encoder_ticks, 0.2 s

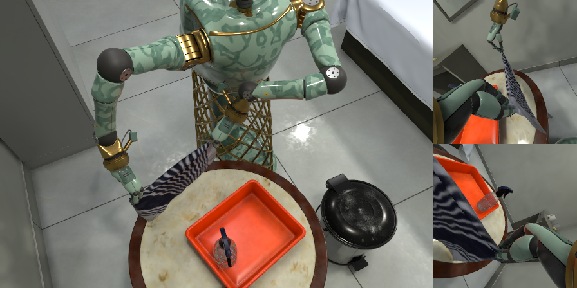R joints 145 45 -56 111 -84 43 6, 271 -442 705, 5 -19 -98, 97 26 0, 0, tips 13 36 105, 18 44 106, 3 40 106. L joints 80 -9 75 110 -132 -58 81, 200 -163 707, -26 -7 -96, -55 83 9, 0, tips 16 -35 105, 17 -45 106, 4 -36 105. Torso joints 525. Camera 768 -386 1607, -52 20 -83, 42 91 -4
3703,2558,1410,3316,1089,2539,2116,0,13,36,105,18,44,106,3,40,106,2963,1950,2905,3304,549,1392,2969,0,16,-35,105,17,-45,106,4,-36,105,525

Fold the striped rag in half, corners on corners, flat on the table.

3692,2573,1424,3309,1101,2533,2100,1,14,49,101,17,35,103,4,35,103,2952,1949,2891,3296,534,1401,2971,0,14,-48,100,16,-33,102,4,-34,104,525
